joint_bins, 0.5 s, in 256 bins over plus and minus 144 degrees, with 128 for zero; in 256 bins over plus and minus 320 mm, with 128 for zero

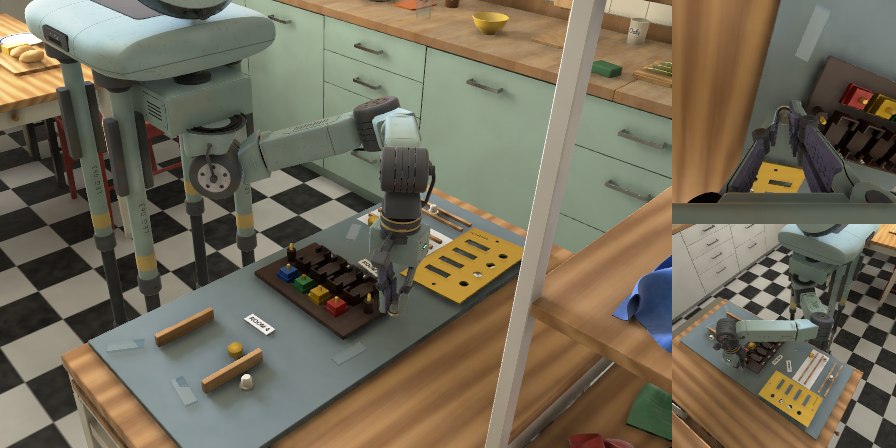R joints -47 108 79 90 72 101 25, 752 -2 75, 1 1 -100, -94 -33 -1, 14. Torso joints 567. Base. Camera 1330 -679 770, -62 58 -53, 67 74 1

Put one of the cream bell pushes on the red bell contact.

125 129 122 140 124 129 130 15 128 128 128 128
